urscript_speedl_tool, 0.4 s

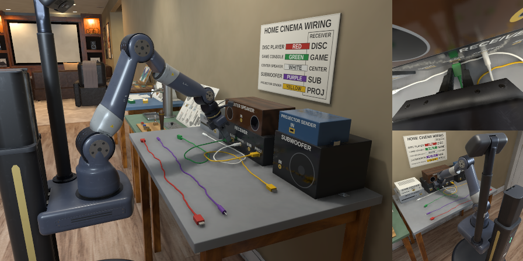R 135 369 1216, 46 87 17, 36 -1 -93, 20. Base. Camera 420, 0 26 96, 100 1 0

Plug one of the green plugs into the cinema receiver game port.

speedl(in_tool([0.025, 0.000, 0.012, 0.02, 0.02, -0.01]), a=5)
rq_move(255)
set_base([0.000, 0.000, 0.000])
